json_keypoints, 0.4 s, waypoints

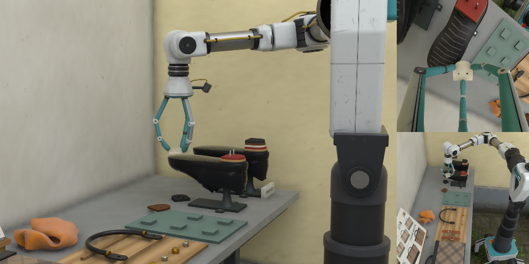R 490 -493 182, 2 -2 -100, 17 99 -1, 43, tips 0 -27 198, 24 15 199, -25 15 199. Base. Camera 31 1090 477, 24 -96 -15, -97 -24 0
{"arm": {"points": [488.2, -490.7, 301.9, 484.6, -523.7, 182.4, 495.4, -461.7, 181.5], "thumb": [0.0, -26.6, 198.5], "index": [24.2, 14.6, 198.6], "middle": [-25.0, 14.6, 198.8]}, "base": [0.0, 0.0, 0.000]}

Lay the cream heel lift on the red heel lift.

{"arm": {"points": [376.3, -519.6, 322.1, 360.2, -538.3, 202.2, 392.9, -502.9, 202.0], "thumb": [0.0, -12.2, 195.0], "index": [5.8, 3.3, 193.0], "middle": [-6.4, 4.0, 193.3]}, "base": [-0.1, 0.2, 0.000]}
